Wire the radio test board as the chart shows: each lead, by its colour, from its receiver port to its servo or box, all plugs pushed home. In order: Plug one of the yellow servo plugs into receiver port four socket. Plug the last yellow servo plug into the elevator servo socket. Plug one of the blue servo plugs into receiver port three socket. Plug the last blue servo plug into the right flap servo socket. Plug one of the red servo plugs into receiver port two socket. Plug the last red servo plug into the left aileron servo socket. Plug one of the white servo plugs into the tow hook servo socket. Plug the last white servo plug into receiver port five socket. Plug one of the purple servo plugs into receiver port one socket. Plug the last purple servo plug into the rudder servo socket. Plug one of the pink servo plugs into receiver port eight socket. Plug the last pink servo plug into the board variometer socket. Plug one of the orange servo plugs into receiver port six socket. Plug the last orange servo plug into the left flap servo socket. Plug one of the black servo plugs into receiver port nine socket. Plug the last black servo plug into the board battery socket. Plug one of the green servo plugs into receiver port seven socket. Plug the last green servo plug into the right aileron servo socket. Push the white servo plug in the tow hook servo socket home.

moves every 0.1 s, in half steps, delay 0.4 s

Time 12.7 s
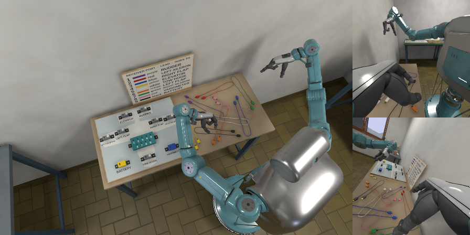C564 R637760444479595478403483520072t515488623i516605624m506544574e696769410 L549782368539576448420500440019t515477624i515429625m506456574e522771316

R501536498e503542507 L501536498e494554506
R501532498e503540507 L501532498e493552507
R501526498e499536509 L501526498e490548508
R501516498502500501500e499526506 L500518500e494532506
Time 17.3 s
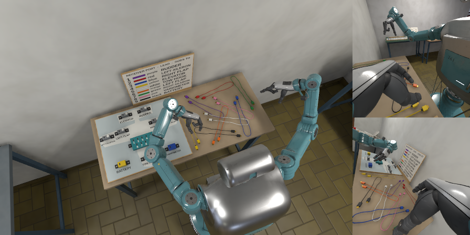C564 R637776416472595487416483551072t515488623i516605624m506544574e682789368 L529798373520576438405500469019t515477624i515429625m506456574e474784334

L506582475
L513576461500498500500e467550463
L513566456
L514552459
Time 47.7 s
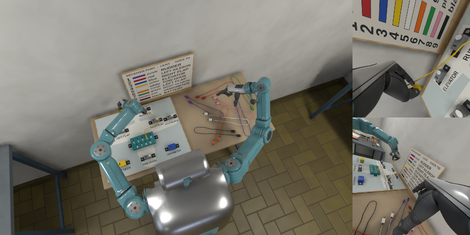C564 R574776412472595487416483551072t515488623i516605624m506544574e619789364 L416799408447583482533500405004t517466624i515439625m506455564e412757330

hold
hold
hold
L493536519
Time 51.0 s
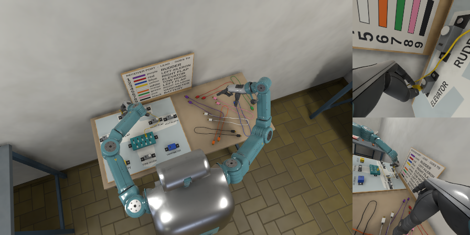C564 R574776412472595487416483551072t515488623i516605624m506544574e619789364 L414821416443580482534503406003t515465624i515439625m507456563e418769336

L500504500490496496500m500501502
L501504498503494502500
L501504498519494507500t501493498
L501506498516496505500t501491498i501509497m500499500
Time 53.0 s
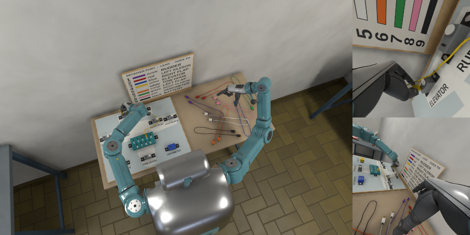C564 R574776411472595487416483551072t515488623i516605624m506544574e619789364 L414822415442580482543511411002t513464624i515439626m507455563e422771338

L497512493515516507500
L497512493514508504500
L496514495506496501500
L496512500493486496500
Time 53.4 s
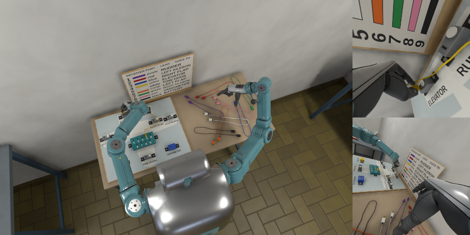C564 R574776412472595487416483551072t515488623i516605624m506544574e619789364 L415822416443579477543505410002t513463624i515439626m507455563e422770338

L496512502484480492500
L497514501492488495500
L499512497500502500500
L497508493502514501500
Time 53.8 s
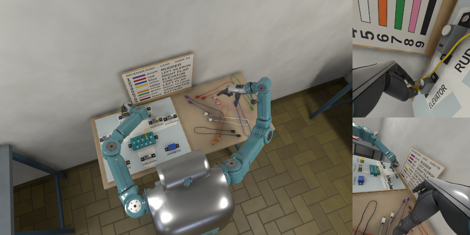C564 R574776411472595487416483551072t515488623i516605624m506544574e619789364 L414823415440579485541514410001t512463624i515439626m507455563e421770338

L498506496497518498500
L498504496495516497500
L498504499497512498500
L498504499
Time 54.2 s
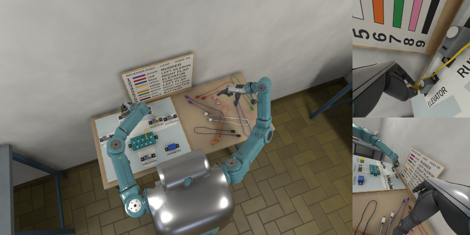C564 R574776412472595487416483551072t515488623i516605624m506544574e619789364 L415823416443579479545509411001t512463624i515438626m507455563e422771338

hold
L498504499498500499500
hold
hold
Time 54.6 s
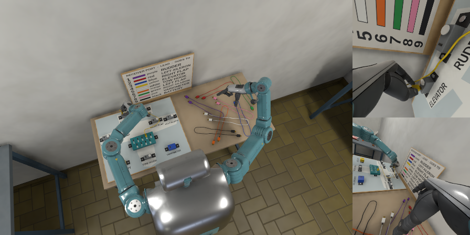C564 R574776412472595487416483551072t515488623i516605624m506544574e619789364 L414822415441579484536507407002t513463624i515439626m507455563e419770337

L494506499498488492500i504521492
L490508496498476485500t504481493
L493510496508474491500i504522492
L500514496520480503500
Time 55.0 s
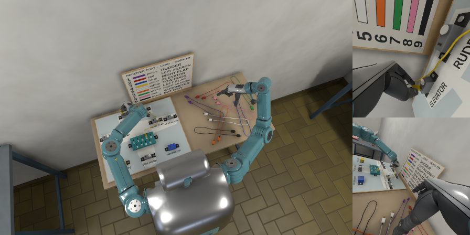C564 R574776412472595487416483551072t515488623i516605624m506544574e619789364 L414822415442579483536507407002t513463624i515439626m507455563e419770337

L501516494517496506500
L501516494508512505500e477498488
L499516494494520499500e476492485
L496516495481520493500
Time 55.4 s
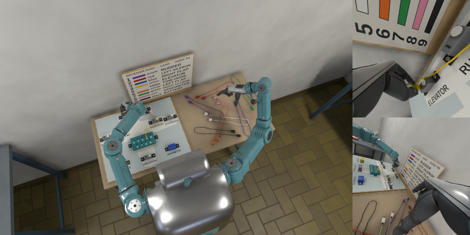C564 R574776412472595487416483551072t515488623i516605624m506544574e619789364 L414822415449583479549508413001t513463624i516439626m507455563e421771338

L495518497481508493500
L495518497489496495500
L498518496499488497500
L497518493508486503500
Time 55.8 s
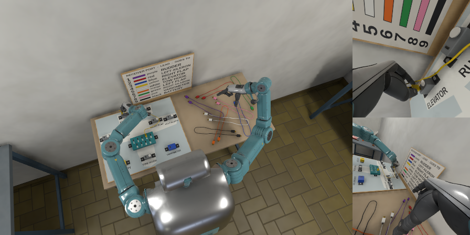C564 R574776411472595487416483551072t515488623i516605624m506544574e619789364 L414823415446583486542512410001t512463624i516438626m507455563e417769336

L497516493511484505500
L498516496510486504500
L499516497500496500500
L498516496492506497500
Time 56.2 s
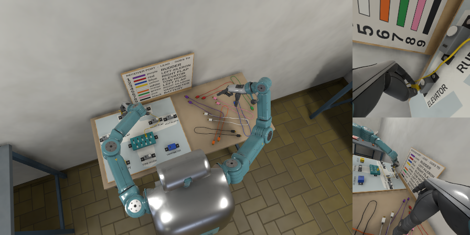C564 R574776412472595487416483551072t515488623i516605624m506544574e619789364 L414823415448583482544508411001t511462623i516438626m507455563e419770337

L498512496489514495500
L498508496489520495500
L498506499493518496500
L498506499495514497500
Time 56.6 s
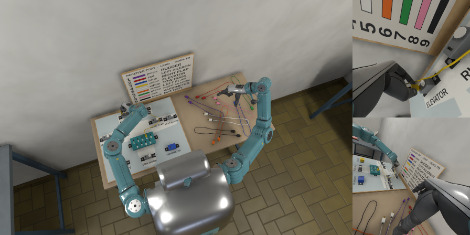C564 R574776411472595487416483551072t515488623i516605624m506544574e619789364 L414823415447583483549513414001t511462623i516438626m507455563e420771337

L498506499
hold
hold
L498502499501502487500t504484494i503520492m500500501
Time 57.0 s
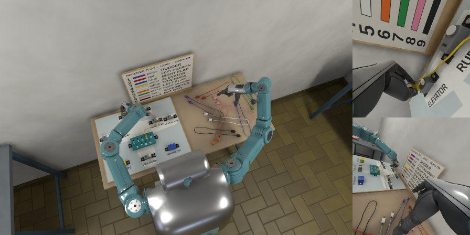C564 R574776411472595487416483551072t515488623i516605624m506544574e619789364 L414823415447583485538508408001t513463624i516438626m507455563e416770335

L497500498506504475500t503494498i501511496m500499503
L495500497507504469500t502506500i499500499m500503507e463494472
L495500497508502468500t502509501i499495500m500503508
L497500498508502468500t501509500m500501508
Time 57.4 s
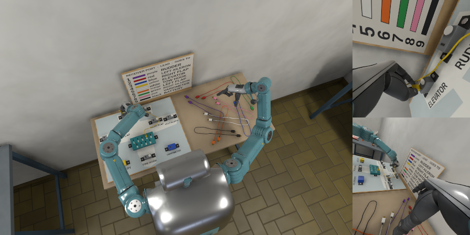C564 R574776412472595487416483551072t515488623i516605624m506544574e619789364 L414823415447584485536506407001t513463624i516438626m507455563e415769334

L495500497508504468500i500495500
L491492499509504470500t500503500m500500502
L488484500509502470500m499500501
L488480500507502469500t500499500i499501500
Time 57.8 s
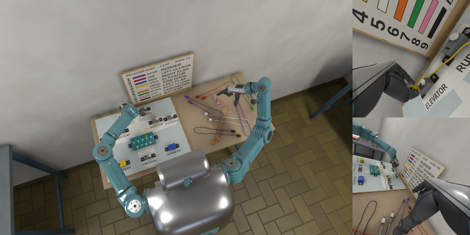C564 R574776412472595487416483551072t515488623i516605624m506544574e619789364 L414823415467594491535503407007t515469624i515436625m507458570e408769329

L487482499506502471500t500499500
L491490499504502482500i500501500
hold
hold
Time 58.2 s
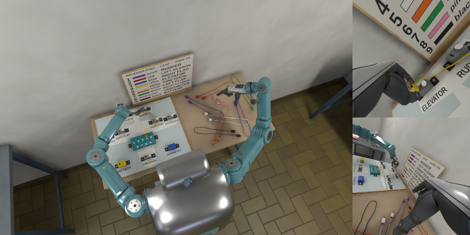C564 R574776412472595487416483551072t515488623i516605624m506544574e619789364 L413820415489599497534501406014t515474624i515432625m506457574e401771323

hold
hold
L498502503t500496500i500505500
L497502505
